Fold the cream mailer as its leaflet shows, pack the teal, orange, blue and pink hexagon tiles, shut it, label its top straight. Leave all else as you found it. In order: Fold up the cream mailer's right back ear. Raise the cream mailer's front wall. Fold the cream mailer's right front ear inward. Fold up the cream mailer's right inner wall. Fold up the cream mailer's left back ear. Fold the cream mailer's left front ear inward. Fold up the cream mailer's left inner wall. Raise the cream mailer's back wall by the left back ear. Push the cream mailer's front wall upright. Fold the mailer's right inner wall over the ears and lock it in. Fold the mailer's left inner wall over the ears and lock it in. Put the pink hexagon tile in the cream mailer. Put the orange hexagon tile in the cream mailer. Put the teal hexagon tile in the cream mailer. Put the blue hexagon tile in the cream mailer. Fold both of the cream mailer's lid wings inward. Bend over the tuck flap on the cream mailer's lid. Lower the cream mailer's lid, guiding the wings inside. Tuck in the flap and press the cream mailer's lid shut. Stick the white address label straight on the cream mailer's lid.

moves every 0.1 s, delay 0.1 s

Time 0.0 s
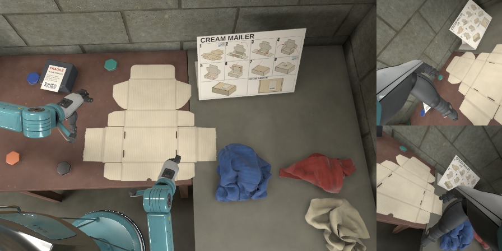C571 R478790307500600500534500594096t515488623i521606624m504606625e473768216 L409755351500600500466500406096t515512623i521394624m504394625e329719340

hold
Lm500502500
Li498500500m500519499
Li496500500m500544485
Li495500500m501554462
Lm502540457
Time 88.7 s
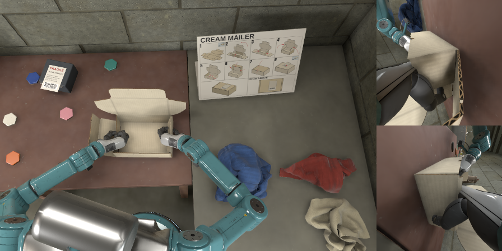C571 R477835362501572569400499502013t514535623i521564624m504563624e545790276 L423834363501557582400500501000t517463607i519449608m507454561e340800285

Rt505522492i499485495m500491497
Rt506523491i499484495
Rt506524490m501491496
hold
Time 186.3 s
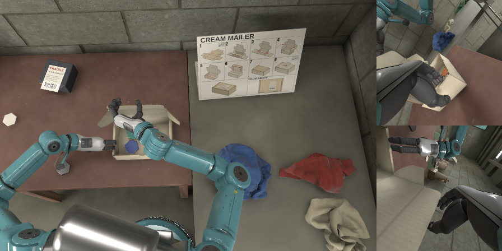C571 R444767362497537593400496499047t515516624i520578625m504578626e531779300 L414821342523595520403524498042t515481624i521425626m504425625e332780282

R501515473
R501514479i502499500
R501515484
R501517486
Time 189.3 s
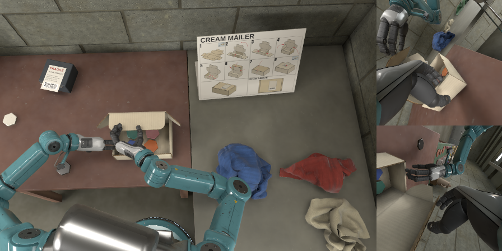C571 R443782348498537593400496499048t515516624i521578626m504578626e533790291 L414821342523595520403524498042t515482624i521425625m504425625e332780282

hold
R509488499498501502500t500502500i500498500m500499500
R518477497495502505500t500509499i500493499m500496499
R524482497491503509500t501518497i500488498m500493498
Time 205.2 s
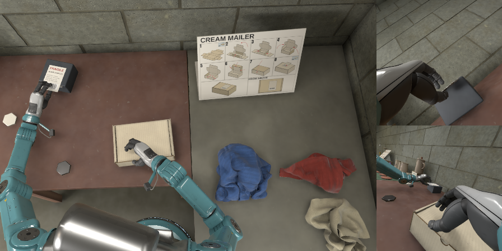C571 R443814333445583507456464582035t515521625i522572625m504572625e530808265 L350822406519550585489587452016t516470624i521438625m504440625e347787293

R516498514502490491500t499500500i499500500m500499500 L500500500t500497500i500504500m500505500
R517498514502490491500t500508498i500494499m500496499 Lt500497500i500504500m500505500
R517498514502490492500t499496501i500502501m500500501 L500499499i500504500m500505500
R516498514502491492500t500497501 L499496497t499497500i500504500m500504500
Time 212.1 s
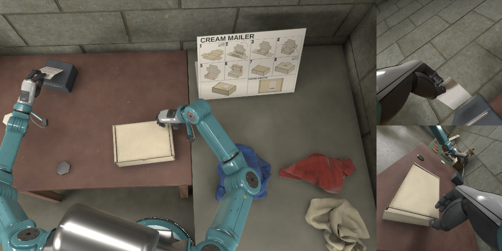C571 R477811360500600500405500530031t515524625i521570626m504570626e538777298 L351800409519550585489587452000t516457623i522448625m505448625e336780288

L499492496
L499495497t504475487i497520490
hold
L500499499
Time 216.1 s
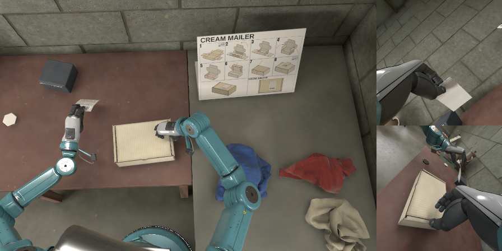C571 R476811348500600500405500530031t515524625i521570626m504570626e537777286 L399798370505550587498587450000t515457623i521448625m505448625e340790271

L543501478500496500500
L544501479500496500500
L544501479500497500500
L544501478500496500500e538519504
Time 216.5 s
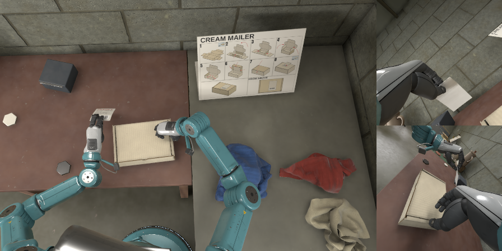C571 R476811348500600500405500530031t515524625i521570626m504570626e537777286 L418798360500550587500587450000t515457623i521448625m505448625e354799272

L544501478500496500500
L544501478500496500500
L543501478500496500500
L540502480500497500500
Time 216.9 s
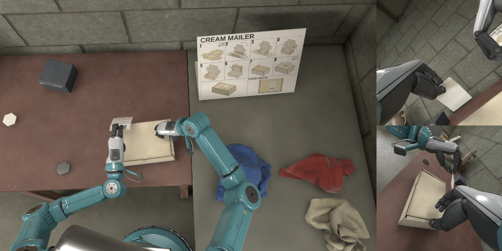C571 R476811348500600500405500530031t515524625i521570626m504570626e538777286 L436799351494550586503587450000t515457623i521448625m505448625e373806272

L533503483
L524505488500499500500
L517507492e514501499
L509509495
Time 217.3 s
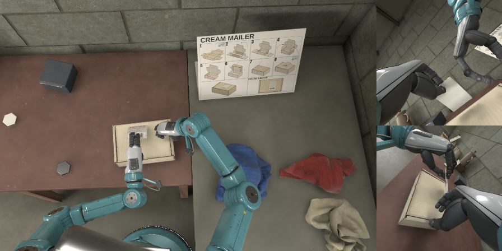C571 R476810348500600500405500530031t515524625i521570626m504570626e538777286 L449800344492550586505587450000t515457623i521448625m505448625e384809271

L503511498
L501512500
L500510500
R494500504 L500508498
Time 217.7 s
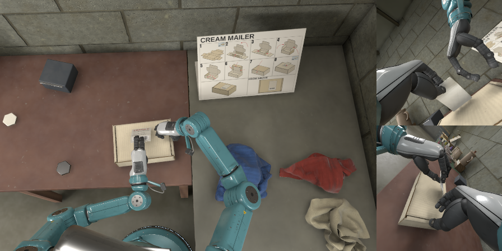C571 R476811348500600500405500530031t515524625i521570626m504570626e537777286 L450805343492550586505587450000t515457623i521448625m505448625e385809270

R484500510 L500508495
R476500515 L500511493
R475500516 L501513492
R475501516 L501514492t504476488i498521488m500510495
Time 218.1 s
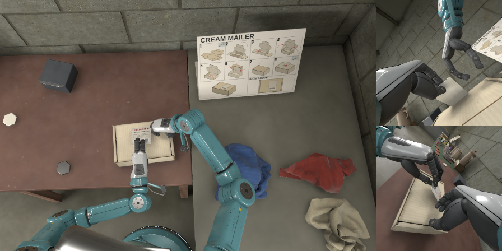C571 R470811352500600500405500530031t515524625i521570626m504570626e532776290 L450808341492550586505587450000t515457623i521448625m505448625e384810268

R476501515 L501515492
R482501511 L500514494
R492500506 L500511496
R499500501 L501508497
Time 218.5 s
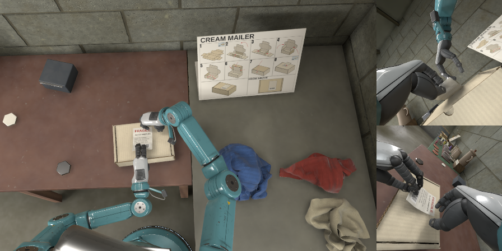C571 R460811358500600499405500530031t515524625i521570626m504570626e520773295 L451815338492550586505587450000t515458623i522449625m503448625e385811265

hold
L500501500
hold
R500500500 Lt504476489i497519490m501509495
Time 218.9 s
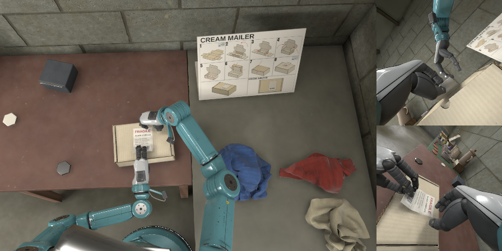C571 R460811358500600500405500530031t515524625i521570626m504570626e521773294 L451816338492550586505587450000t515458623i522449624m503448625e385811264

R493503499 Lt502488496i499509496m501504498
R483507498 L500499501t500501500i499500500m501500500
R476510497 Li500499500m500499500
R474511497 L499499501t500501500i500498500m499498500
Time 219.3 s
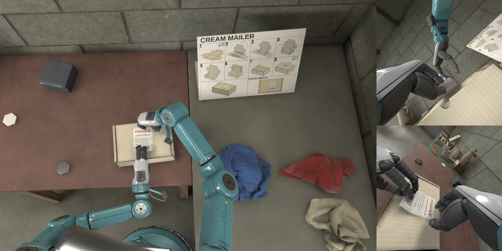C571 R456813358500600500405500530031t515524625i521570626m504570626e517774295 L451816338492550586504587450000t515460624i522448625m504447625e385811264

R481512497 L500499501t500502500i500498500m499498500
R491512499 L500499501t500503500i500497500m500497500
R498511500 L500499501t500509500i500493500m500492500
R500510500 L500499501t500510500i500493500m501493500
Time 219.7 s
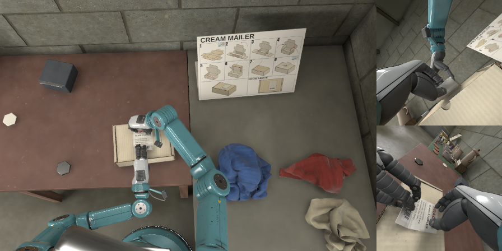C571 R449818357500600500405500530031t515524625i521570626m504570626e513775294 L451816338492550586505587450003t515462624i522445625m503444625e385811265

R500509500 L500499501t500509500
R500508500 L500499500t500506501i499497501
R501509500m500501500
L500500500
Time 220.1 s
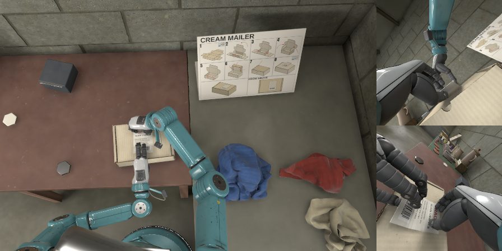C571 R449820357500600500405500530031t515523625i521569625m504569625e512776294 L451815338492550586505587450019t515472624i522439625m504438625e385811265

L500500500
Ri500502500 L500500499t500498500
L500500499499500500500
Rm500502501 L500499498498500500500t500497500e498500502
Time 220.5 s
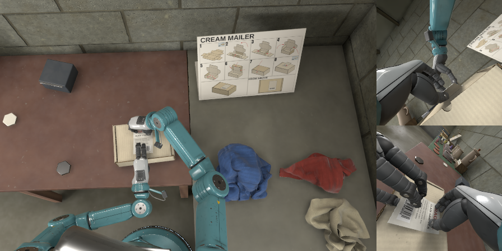C571 R449820357500600500405500530031t515523625i521569625m504569625e512776294 L451815338492550586504587450020t515473625i521438626m504438625e385811264

Ri501502501 L501498497497500499500t499497500
Rm499503501 L501498496495501499500
Rt499502500 L501497494492501499500
Rt499502499i500503500 L501496492489500499500t500498499
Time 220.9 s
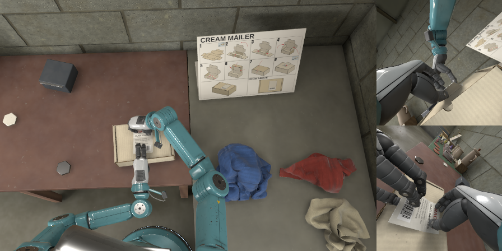C571 R449820357500600500405500530031t516523625i522569625m504569625e512776294 L451815337493555583505584445017t515470625i521438626m504438625e384811265

Rt498502499 L502494488488500499500t500498499
Ri499503501 L503493485488500498500
Rt498500500m501501501 L503495487491500499500
hold
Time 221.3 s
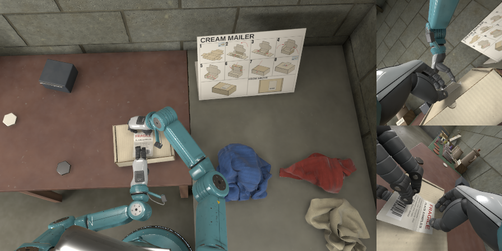C571 R448820357499600500405499530030t516525624i521570625m504570625e512776294 L452813331494568573506573432015t515468624i521438626m504438625e386812262

L500500499
Rt499499501
Rt499498501
hold
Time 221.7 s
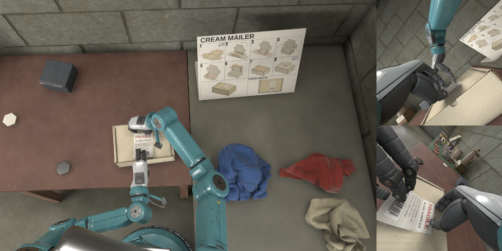C571 R448820357499600500405499530030t515525624i521570626m504570625e512776294 L452813330494569572506572431015t515468624i521438626m504438625e386812261

hold
Ri500501500 L500501502
Rt499497501
hold
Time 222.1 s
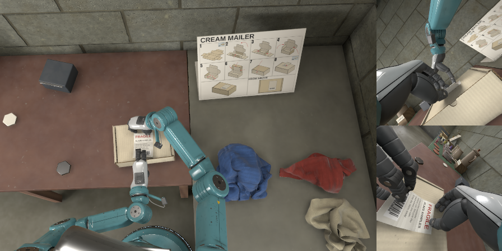C571 R448820357499600500405499530030t515525624i521570626m504570625e512776294 L452813330494569572506572431015t515468624i521438626m504438625e386812261

hold
Rt499496500 L500501501501500500500
L500503503506500500500
Rt499495500m499501501 L499505505512501501500
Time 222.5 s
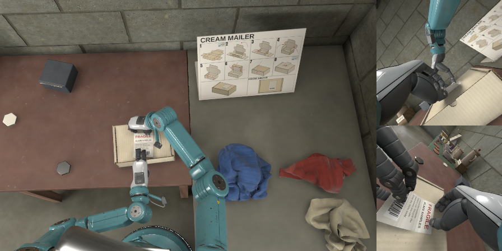C571 R448820357500600500405500530030t515525624i521570626m504570625e512776294 L452813331494568573506573432015t515468624i521438626m504438625e386812261

Ri500501500 L499506505516501502500
L499506504515502502500t500499500i500504499m500502500
L500505502510501501500t500496500i500506499m500505500
Ri500501500m500502501 L500505500i500505500
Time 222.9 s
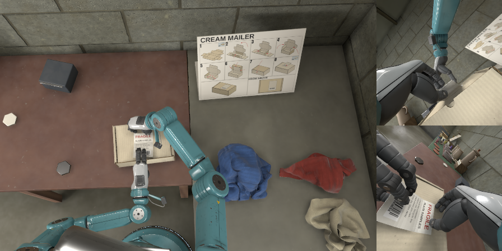C571 R448820357499600500405499530031t515524624i521570625m504569625e512776294 L451815333494550586503586450011t515467624i521441625m504440625e383812262

Rt499496501 L500504499500500500500t500497500i500504500m500505500
Rt499495501 L500504499t500497500i500504500m500505500
L500503500t500497500i500505500m500505500
Rm500503501 Lt500497500i500505500m500505500
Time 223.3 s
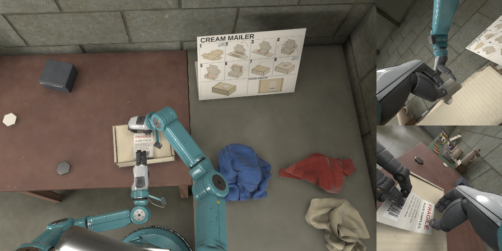C571 R448820357500600500405499530031t515524624i521570625m504569625e512776294 L451817332494550586503587450001t515463624i521447625m504447625e383812262

Lt500496500i500503500
Lt500496500m500501500
Rt500495501 Lt500495500
Rt500494501 Lt501494498i500506498m501504498
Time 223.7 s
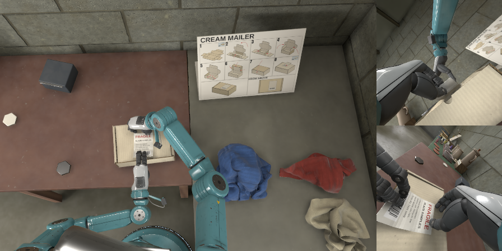C571 R448820357500600500405500530031t515524624i521571625m504570625e512776294 L451817332494550586503587450000t515461625i521448626m504448626e383812262

R503507500i500499500 Lt502483493i499514494m501508496
R503502499 Lt503472486i498521490m501512494
R505496498 Lt504469484i497521489m501512493
R516493498
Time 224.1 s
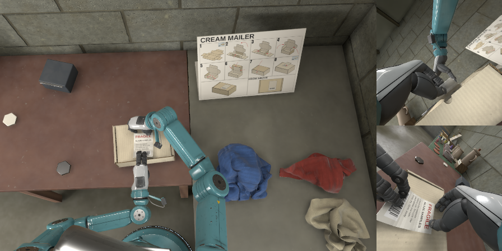C571 R449819357500600500405500530036t515520625i521570625m504572626e513776294 L451817332494550586503586450000t515460624i521450625m506450625e383812262

R527492498t500503500m500499500 Li498521489
R537496498t500504499m500498499 Lm497512494
R539500499
R533505499 Lm499512494
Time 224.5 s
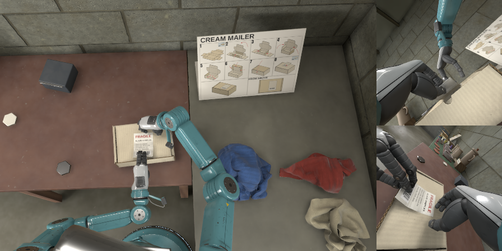C571 R463817356500600500405500530033t515523624i521570625m504571625e524777292 L451817332494550586503586450000t514460624i521451625m501450625e383812262

R522508499500499500500t500501500 Lm503510494
R511509500
R504509501 L500500500
L500496502e499498505
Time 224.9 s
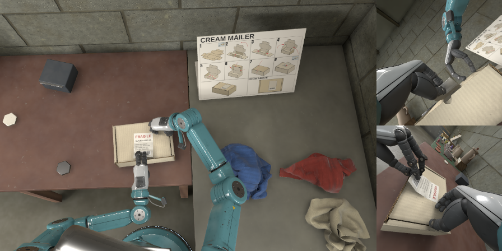C571 R469820356500600500404500529031t515523624i521569625m504570625e527778290 L451817332494550586503587450000t514460624i521451625m501450625e383812262

Ri500501500 L500492503
L500489505
Rm500500501 L500487506
L499484507
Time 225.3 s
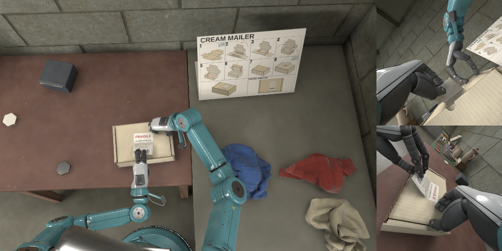C571 R469820356500600500404500529031t515523624i521569625m504570625e527778290 L451812334494550586503587450000t515460624i521451625m502450625e383811264

L499484508
Ri500501501 L499484509
Rt500501500m500501501 L499484509
L499485510
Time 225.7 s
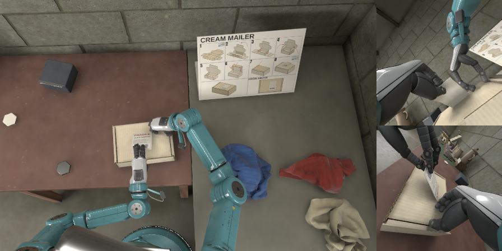C571 R469820356499600501404499529031t515523624i521569626m504569625e527779290 L451805338494550586503586450000t515460624i521451625m502450625e383810266

R501506500 L499486510
Ri500502500 L499488509m503511493
L499490508e499496508
Rm499502501 L500493506
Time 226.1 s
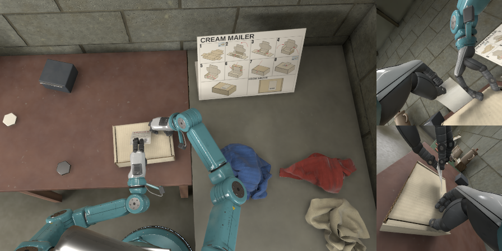C571 R469820356499600501404499529031t515524624i521569625m504569625e527779290 L450800341494550586503586450000t515459624i521451625m506450625e383810268

L500496504
L500499503
L500500502
Rt500499500m500502501 L500500501
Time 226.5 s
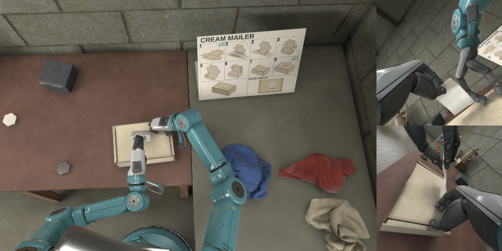C571 R469820356499600501404499529031t515524624i521570625m504569625e527779290 L450798342494550586503587450000t515460624i521451625m508450625e384809271

hold
hold
R501500500m500503501 Lt505473487i498519491m497511494
R503495500 Lt504476489i498516492m497510494
R507491503m500502501 Lt504479491i499514494m496509495
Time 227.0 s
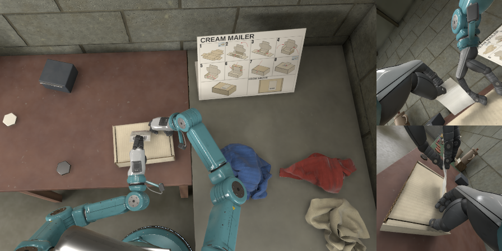C571 R469820356500600500404500529032t515523624i521571626m504571626e527778290 L450798343494550586503586450000t515460624i521451625m508450625e384809271

R512488506i500499500m500499500 L500500500t503481492i498512494
R511483509 L500500503t504482493i499512495m498508496
R506480510m500498499 L500500505t505484494m501504498
R502486507 L499499507i500512495
